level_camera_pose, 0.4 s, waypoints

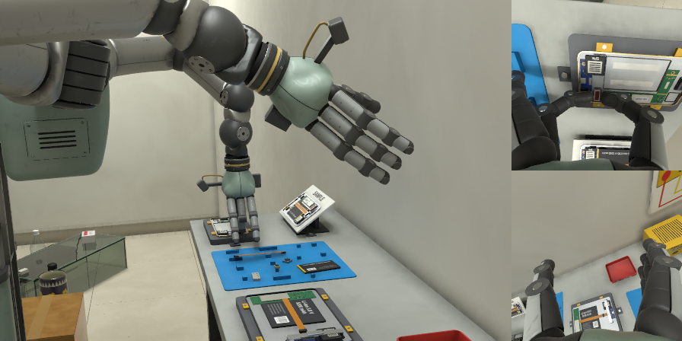R 149 110 767, 85 50 15, -2 33 -95, 126, tips 0 -75 145, 23 74 147, 0 74 147, -23 74 147. L -54 427 1408, 0 100 0, -17 0 99, 9, tips 0 14 129, 23 -99 132, 0 -12 131, -23 -99 132. Base. Camera 1298, -1 20 98, 100 4 0
R537527442585550515498533405126t500500500i500500500m500500500r500500500 L487607602500600500483500599009t500500500i500500500m500500500r500500500 B500500500

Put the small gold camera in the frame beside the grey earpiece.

L488603598511599501483501599013t500502500i500498498m500498500r500497498
